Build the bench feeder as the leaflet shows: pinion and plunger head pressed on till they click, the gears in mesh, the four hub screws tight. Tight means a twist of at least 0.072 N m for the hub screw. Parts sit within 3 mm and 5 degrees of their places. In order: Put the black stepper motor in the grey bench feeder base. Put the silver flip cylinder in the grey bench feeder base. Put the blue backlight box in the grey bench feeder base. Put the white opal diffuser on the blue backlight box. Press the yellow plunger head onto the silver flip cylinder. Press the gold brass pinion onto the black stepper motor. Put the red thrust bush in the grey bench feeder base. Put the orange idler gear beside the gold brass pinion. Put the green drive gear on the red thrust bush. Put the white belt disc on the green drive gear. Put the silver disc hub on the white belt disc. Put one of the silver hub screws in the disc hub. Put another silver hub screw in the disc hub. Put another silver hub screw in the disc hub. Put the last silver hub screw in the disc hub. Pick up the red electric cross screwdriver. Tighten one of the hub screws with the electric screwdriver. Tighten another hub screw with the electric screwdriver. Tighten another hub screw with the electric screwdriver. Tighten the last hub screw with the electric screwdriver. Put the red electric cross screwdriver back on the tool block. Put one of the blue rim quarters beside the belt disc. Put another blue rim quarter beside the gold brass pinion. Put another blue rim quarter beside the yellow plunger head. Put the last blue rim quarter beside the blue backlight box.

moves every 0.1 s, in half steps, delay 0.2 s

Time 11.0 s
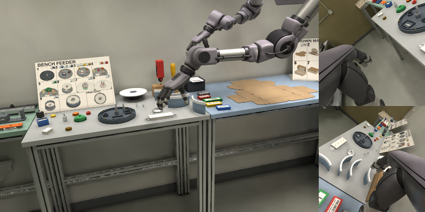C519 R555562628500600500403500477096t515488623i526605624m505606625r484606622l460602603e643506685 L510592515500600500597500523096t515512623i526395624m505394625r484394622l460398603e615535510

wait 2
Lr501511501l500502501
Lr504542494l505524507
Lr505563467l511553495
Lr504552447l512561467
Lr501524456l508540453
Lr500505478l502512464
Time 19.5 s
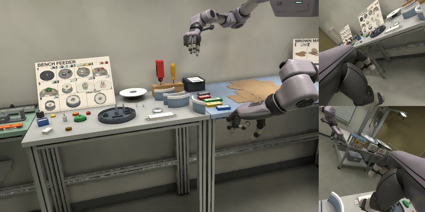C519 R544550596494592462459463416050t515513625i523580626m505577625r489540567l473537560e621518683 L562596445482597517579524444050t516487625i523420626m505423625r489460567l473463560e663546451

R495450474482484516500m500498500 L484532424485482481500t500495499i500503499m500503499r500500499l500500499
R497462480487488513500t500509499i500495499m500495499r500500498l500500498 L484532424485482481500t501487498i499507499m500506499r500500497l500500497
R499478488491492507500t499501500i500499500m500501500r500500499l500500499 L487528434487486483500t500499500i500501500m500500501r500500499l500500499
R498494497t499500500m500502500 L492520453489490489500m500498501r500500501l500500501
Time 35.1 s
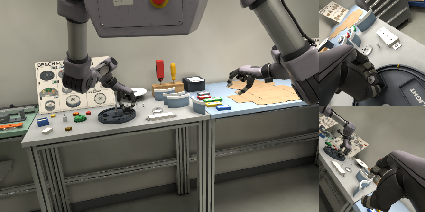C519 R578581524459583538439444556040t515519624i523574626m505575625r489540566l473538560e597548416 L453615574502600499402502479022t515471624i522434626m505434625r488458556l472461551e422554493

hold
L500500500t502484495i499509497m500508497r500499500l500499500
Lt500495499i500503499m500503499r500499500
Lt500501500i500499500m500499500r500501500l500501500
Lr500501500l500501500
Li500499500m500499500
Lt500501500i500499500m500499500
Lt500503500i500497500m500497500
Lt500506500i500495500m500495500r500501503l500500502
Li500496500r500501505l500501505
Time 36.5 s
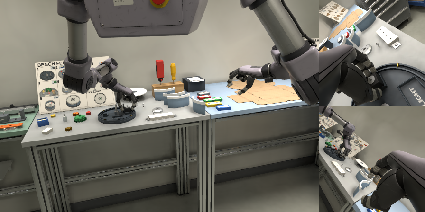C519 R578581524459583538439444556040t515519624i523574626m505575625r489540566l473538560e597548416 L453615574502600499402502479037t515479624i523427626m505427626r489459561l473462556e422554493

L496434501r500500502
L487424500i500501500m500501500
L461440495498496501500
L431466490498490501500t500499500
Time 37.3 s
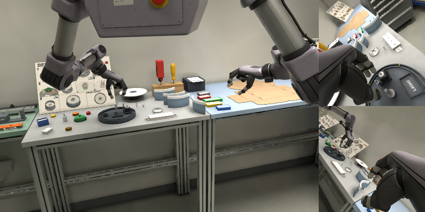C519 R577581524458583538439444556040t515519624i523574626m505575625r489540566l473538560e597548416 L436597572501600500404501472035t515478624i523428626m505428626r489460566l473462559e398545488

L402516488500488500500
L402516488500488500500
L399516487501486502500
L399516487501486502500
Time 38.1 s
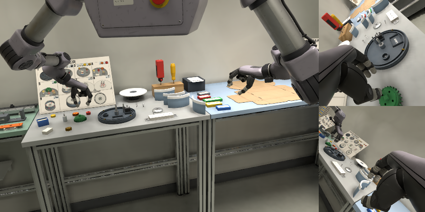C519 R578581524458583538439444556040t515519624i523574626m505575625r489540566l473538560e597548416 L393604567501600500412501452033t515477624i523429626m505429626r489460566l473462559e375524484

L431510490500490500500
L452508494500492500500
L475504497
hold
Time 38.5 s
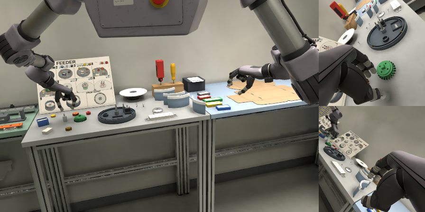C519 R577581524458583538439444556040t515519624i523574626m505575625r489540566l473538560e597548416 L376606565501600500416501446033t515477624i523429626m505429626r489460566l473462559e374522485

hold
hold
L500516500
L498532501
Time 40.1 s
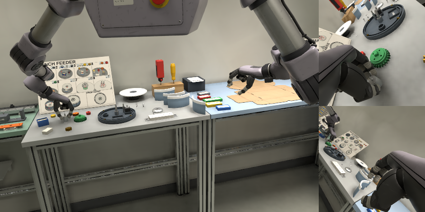C519 R578581524459583538439444556040t515519624i523574626m505575625r489540566l473538560e597548416 L374618565500600500417500445015t516466623i522436625m505437624r489460564l473462559e382530491

Lt501483495i499509497m500508497r500500498l500499498
Lt503470487i499515494m500515493r500500497l500500497
Lt504469486i499517494m500516493r500500497l500500497
L500496500r500500497l500500498
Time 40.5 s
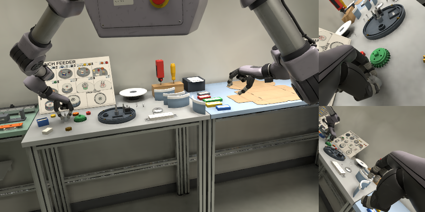C519 R578581524459583538439444556040t515519624i523574626m505575625r489540566l473538560e597548416 L374618565500600500417500445012t515465623i522438625m505439624r489460564l473462558e382530490

L500474500i499517494r500500497l500500498
L503450500r500500497l500500498
L520436502r500500497l500500498
L546438504
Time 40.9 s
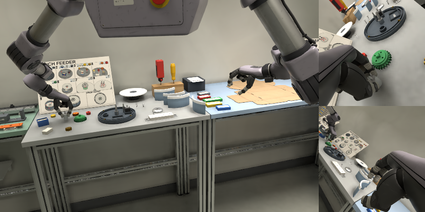C519 R578581524458583538439444556040t515519624i523574626m505575625r489540566l473538560e597548416 L375612565500600500417500445011t515465623i522438625m505439625r489460560l473462555e377526487

L579460504r500499497l500499498
L599486504
L609498507
L607502508t504472487r500499499l500499499
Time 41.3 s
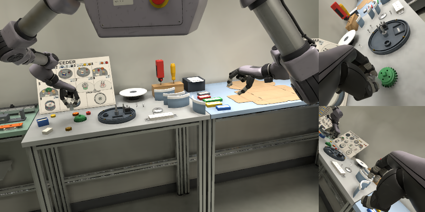C519 R577581524458583538439444556040t515519624i523574626m505575625r489540566l473537560e597548416 L390603566500600500417500445011t515464623i522438625m505439625r488459557l473462553e372521481

L606502509
L607502508
L599508507r500499499l500499499
L582516505
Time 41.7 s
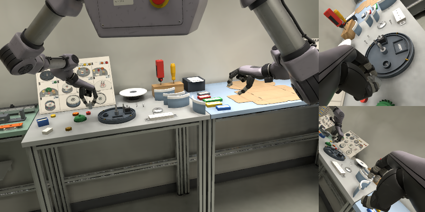C519 R577581524459583538439444556040t515519624i523574626m505575625r489540566l473538560e597548416 L410604567500600500417500445011t515465623i522438625m505439625r488458556l472461552e378531479

L554526504
L524534502
L506524501
hold
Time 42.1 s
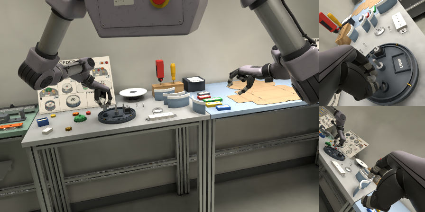C519 R578581524459583538439444556040t515519624i523574626m505575625r489540566l473538560e597548416 L426609568500600500417500445011t515465623i522438625m505439625r488457555l472460551e394545478

hold
hold
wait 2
L495504496505500496500
L491506495507500492500
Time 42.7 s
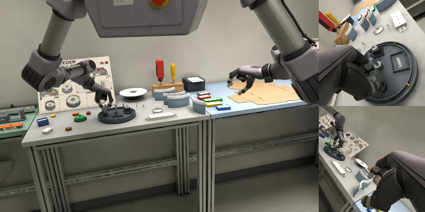C519 R578581524459583538439444556040t515519624i523574626m505575625r489540566l473537560e597548416 L426610568500600500417500445011t515465623i522438625m505439625r488457555l472460551e394546478

L491508495505500494500
L497508500
L501508502
L500510500
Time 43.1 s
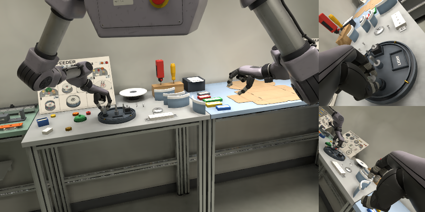C519 R577581524458583538439444556040t515519624i523574626m505575625r489540566l473538560e597548416 L425611567504600504417505445011t515465623i522438625m505439625r488457555l472460551e392544477

L500512500
L500512500
L500510500
L500506500
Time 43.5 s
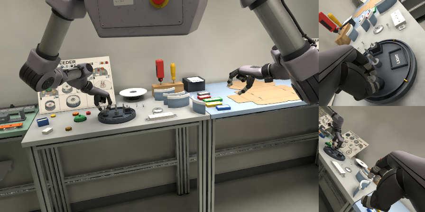C519 R578581524459583538439444556040t515519624i523574626m505575625r489540566l473538560e597548416 L425614567504600504417505445011t515465623i522438625m505439625r488457555l472460551e394546477

L500502500
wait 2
Lt502485495i499509497m500508496
Lt500499500i500501500m500501500
Lt500501500i500499500m500499500
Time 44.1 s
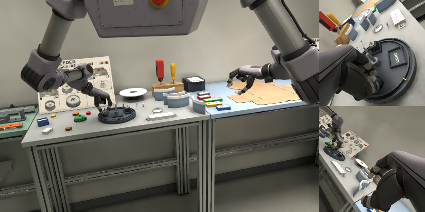C519 R578581524459583538439444556040t515519624i523574626m505575625r489540566l473537560e597548416 L425615567504600504417505445011t515465623i522438625m505439625r488457555l472460551e394546477

hold
Lt500500499i500499500m500499500
Li500499500m500499500
Lt500504500i500495500m500495500r500500501
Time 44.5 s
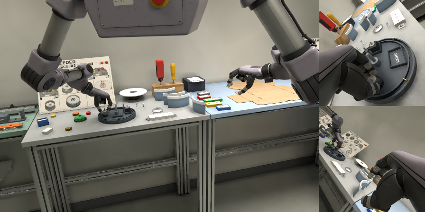C519 R578581524459583538439444556040t515519624i523574626m505575625r489540566l473538560e597548416 L425615567504600504417505445015t515467624i522437625m505438625r488457555l472460551e394546477

Lt500508501i501493500m500493500r500502505l500501504
Li500495500m500495500r500503506
Lt500504501i500499500m500498500r500503507l500501504
L500486500r500501506l500501504
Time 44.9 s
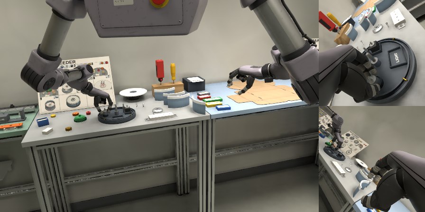C519 R578581524459583538439444556040t515519624i523574626m505575625r489540566l473538560e597548416 L425615567504600504417505445023t515470623i522432625m505433625r488458557l472460552e394546477

L500462500l500501504
L496440501l500501504
L492428499
L482436496500494500500t500501500i500499500m500499500r500500501
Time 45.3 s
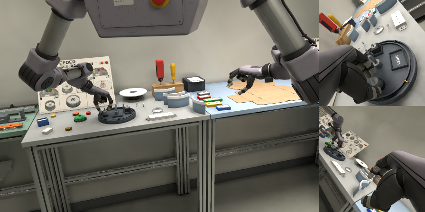C519 R578581524459583538439444556040t515519624i523574626m505575625r489540566l473538560e597548416 L425611567504600504417505445028t515475624i522431625m505431625r489460565l473462557e392544477

L466458496498482501500
L452478494497468500500t500503500i500498500m500498500
L441496493499460498500i500498500
L431508490500458500500t500503500i500497500m500497500
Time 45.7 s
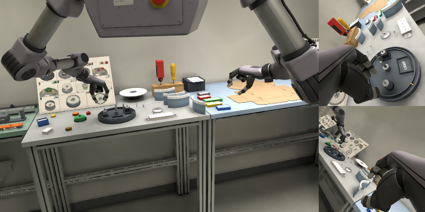C519 R578581524458583538439444556040t515519624i523574626m505575625r489540566l473537560e597548416 L419597567503600503422504437030t515475624i522430625m505430625r489460566l473462560e377530474

L427514488500456500500
L427516488498456501500t500503500i500498500m500497500
L427516491498458501500t500503500i500498500
L427514491500458500500t500503500i500498500m500498500
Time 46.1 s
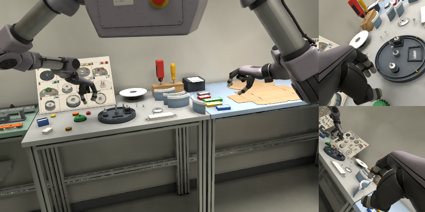C519 R578581524458583538439444556040t515519624i523574626m505575625r489540566l473538560e597548416 L406599565502600503443504418035t515478624i523428625m505428625r489460566l473462560e371523471

L427514491500456500500t500503500i500497500m500497500
L426516489498456501500
L426516489498456501500t500503500i500497500m500497500
L426516489498456501500
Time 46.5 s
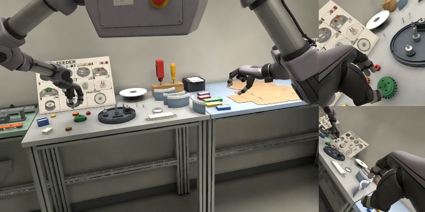C519 R578581524458583538439444556040t515519624i523574626m505575625r489540566l473538560e597548416 L390602563501600503472503404041t515481624i523425625m505425625r489460566l473462560e368518467

L426516489500456500500
L424516490500454500500
L427516491498456501500
L427516491497456500500
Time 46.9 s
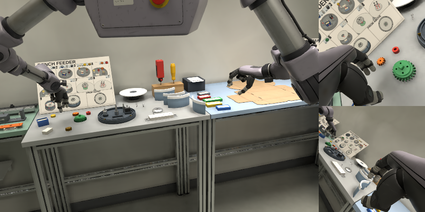C519 R578581524459583538439444556040t515519624i523574626m505575625r489540566l473538560e597548416 L372605561501600502509502400046t515484624i523423625m505422625r489460566l473462560e368517464

L426514489497456500500
L433512491498460501500
L444512493500466503500
L464508495501476502500
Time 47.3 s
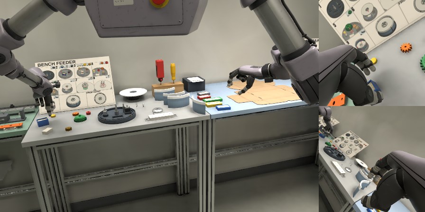C519 R578581524459583538439444556040t515519624i523574626m505575625r489540566l473538560e597548416 L355608559501600500541500409047t515484624i523422625m505422625r489460566l473462560e369520465

L485504497500490500500
hold
hold
hold
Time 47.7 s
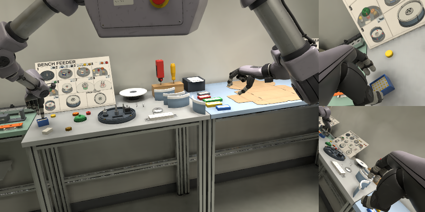C519 R578581524459583538439444556040t515519624i523574626m505575625r489540566l473538560e597548416 L349610558500600500553500415047t515484624i523422625m505422625r489460566l473462560e370521465

L500516503
L498534504t500497500i500502500m500502500
L501540502i500501500m500501500
L500534500t501490498i500505499m500504499r500499498l500500499
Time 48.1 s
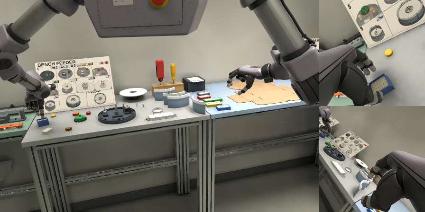C519 R577581524459583538439444556040t515519624i523574626m505575625r489540566l473538560e597548416 L349614558500600500553500415046t515484624i523423625m505422625r489460566l473462560e373526466

L497518500t500499500i500502500m500502500r500499500l500501500
Lt500494500i500503500m500503500r500500499l500500499
L500500500t500504501i500499501m500500501r500500501l500500501
Lt500501500i500501500m500501500
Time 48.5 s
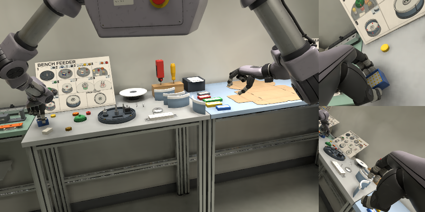C519 R578581524459583538439444556040t515519624i523574626m505575625r489540566l473538560e597548416 L349618558500600500553500415038t515478624i523426625m505426625r489460565l473463559e377531466

Lt500498500i500504500m500504500r500500501
Li499506500m500505500
Lt500496500m500505500
Lt500499500i499506500m500505500
Lt500497499i500503499m500501499l500500499
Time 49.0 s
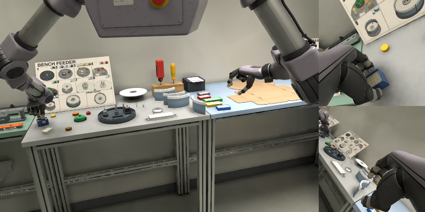C519 R578581524459583538439444556040t515519624i523574626m505575625r489540566l473538560e597548416 L349618558500600500553500415033t515477624i523429625m505429625r489460566l473462560e377531466

Lt501488497i500506498m500504498r500500498l500500498
Lt502479494i499508497m500507497r500500497l500500497
L500496500t502478494i499510497m500509497
L500474500r500500497l500500498
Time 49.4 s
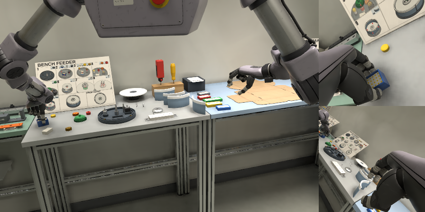C519 R578581524459583538439444556040t515519624i523574626m505575625r489540566l473538560e597548416 L349618558500600500553500415030t515476624i522431625m505431625r489460565l473462559e377531466

L501452502r500500497l500500498
L517436502l500500498
L541436501500504500500r500500497l500500498
L573458499500508500500
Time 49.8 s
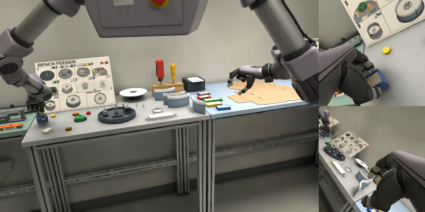C519 R577581524458583538439444556040t515519624i523574626m505575625r489540566l473538560e597548416 L349611558500600500553500415029t515475624i522431625m505431625r489460561l473462556e370522465

L594486500499510498500r500499497l500499498
L607498501499512498500
L607502501500512500500
L605502502500510500500r500499498l500499498
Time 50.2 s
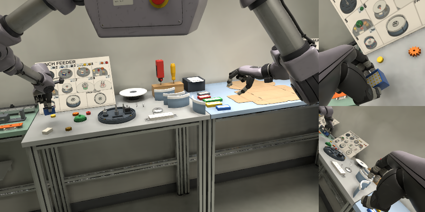C519 R578581524459583538439444556040t515519624i523574626m505575625r489540566l473537560e597548416 L366604558500600500548500412029t515475624i522431625m505431625r488459558l473462554e368519463

L604502503499510498500
L604502503499512498500
L604502500500512500500
L604502500500510500500
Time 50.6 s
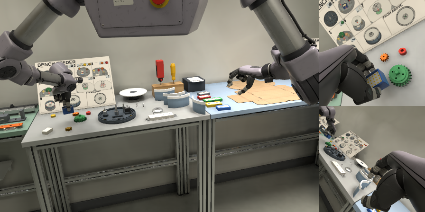C519 R578581524459583538439444556040t515519624i523574626m505575625r489540566l473538560e597548416 L386604558500600500542500409029t515475624i522431625m505431625r488458556l472461552e377532459

L605502502500510500500
L605502502499512498500
L604502500499512498500
L604502500500510500500
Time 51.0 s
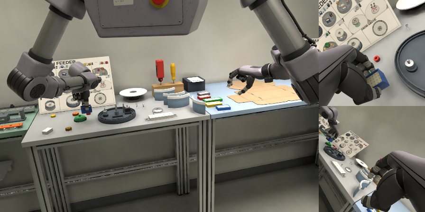C519 R578581524459583538439444556040t515519624i523574626m505575625r489540566l473538560e597548416 L411605558499600500534500406029t515475624i522431625m505431625r488458556l472461551e403552455

L602504502502510499500
L595510502502510499500
L578518500500508500500
L548528500499506498500
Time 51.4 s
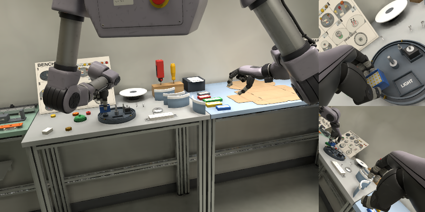C519 R578581524459583538439444556040t515519624i523574626m505575625r489540566l473538560e597548416 L434605558500600500526500403029t515475624i522431625m505431625r488458556l472461551e428561453

L521534501
L503522500
hold
hold
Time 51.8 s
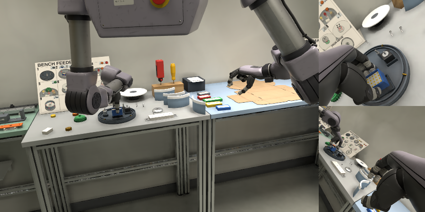C519 R577581524459583538439444556040t515519624i523574626m505575625r489540566l473538560e597548416 L443611558500600500522500403029t515475624i522431625m505431625r488458556l472461551e436562454

hold
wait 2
L500502500501498502500
L500506497
L500508497501498502500
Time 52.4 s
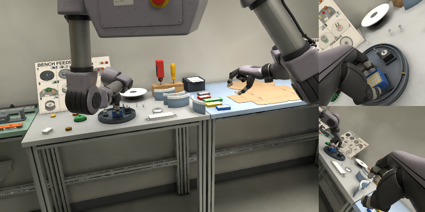C519 R578581524459583538439444556040t515519624i523574626m505575625r489540566l473538560e597548416 L443612558500600500523500403029t515475624i522431625m505431625r488458556l472461551e437562453

L499508498
L500510500
L500510500
L500510500
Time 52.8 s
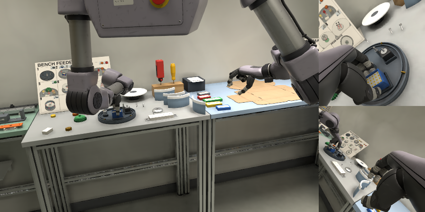C519 R578581524459583538439444556040t515519624i523574626m505575625r489540566l473538560e597548416 L443613558499600501524501403029t515475624i522431625m505431625r488458556l472461551e437562453

L499510498
L499510498
hold
hold
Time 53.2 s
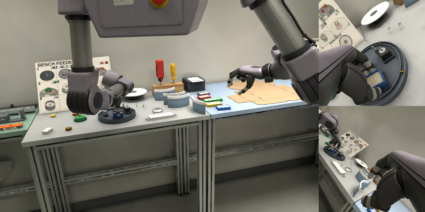C519 R578581524459583538439444556040t515519624i523574626m505575625r489540566l473538560e597548416 L443615558499600501524501403029t515475624i522432625m505431624r488458556l472461551e438562453

L496494498
L496484498
L497486500
hold
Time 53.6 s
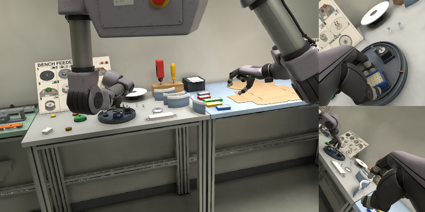C519 R578581524459583538439444556040t515519624i523574626m505575625r489540566l473537560e597548416 L443614558499600501524501403029t515475624i522431625m505431625r488458556l472461551e437562453

hold
Lt503480494r500499500l500499499
hold
L500502500501500494500
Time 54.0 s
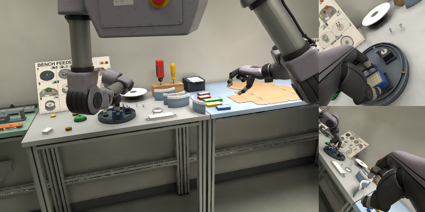C519 R578581524459583538439444556040t515519624i523574626m505575625r489540566l473538560e597548416 L443612558499600501524501403029t515475624i522431625m505431625r488458556l472461551e437562453

L500502500500500490500
L500502500
L500504500
L501508502
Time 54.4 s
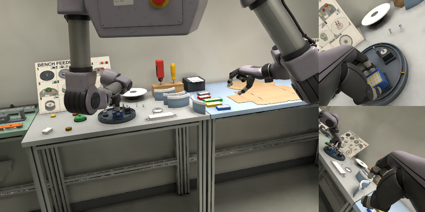C519 R577581524459583538439444556040t515519624i523574626m505575625r489540566l473538560e597548416 L443613557503600501524500403029t515475624i522431625m505431625r488457556l472460551e436562453

L500510500
L500510500
L503510500
L503508500
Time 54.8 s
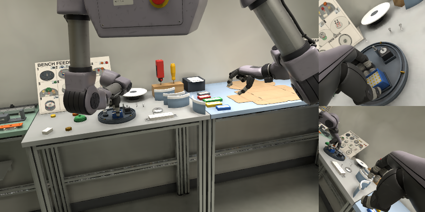C519 R577581524458583538439444556040t515519624i523574626m505575625r489540566l473538560e597548416 L443614558504600501524500403029t515475624i522432625m505431625r488457556l472460551e435562453

hold
L504506499
hold
L504504499
L504494499
L504484499
L503488500
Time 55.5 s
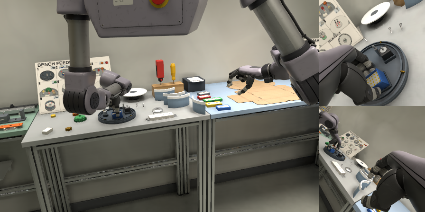C519 R577581524458583538439444556040t515519624i523574626m505575625r489540566l473537560e597548416 L443614558504600501524500403029t514475624i522432625m505431625r488457556l472460551e435562453

hold
hold
L500498500
hold
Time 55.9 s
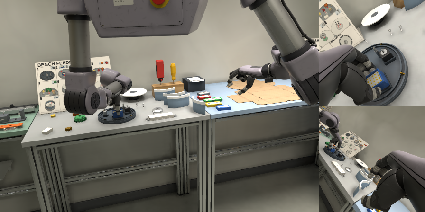C519 R578581524459583538439444556040t515519624i523574626m505575625r489540566l473537560e597548416 L443613558504600501524500403029t515475624i522431625m505431625r488457556l472460551e435562453

L500500500497500510500
L500504500495500516500
L503504500497500512500
L500504500
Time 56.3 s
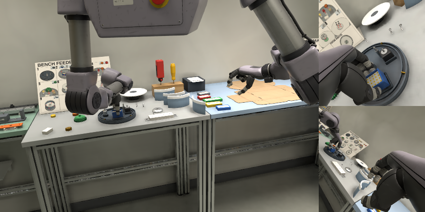C519 R577581524459583538439444556040t515519624i523574626m505575625r489540566l473538560e597548416 L443613558499600499524500403029t515475624i522431625m505431625r488457556l472460551e437562453

L498506501
L498510501
L500510500
L500510500
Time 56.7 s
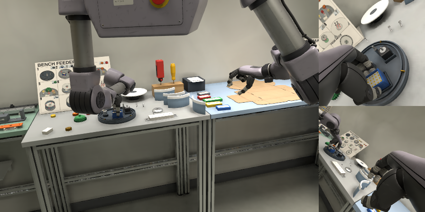C519 R578581524459583538439444556040t515519624i523574626m505575625r489540566l473538560e597548416 L443614558495600499524500403029t515475624i522432625m505431624r488457556l472460551e439562454

hold
hold
hold
L499504498500500497500
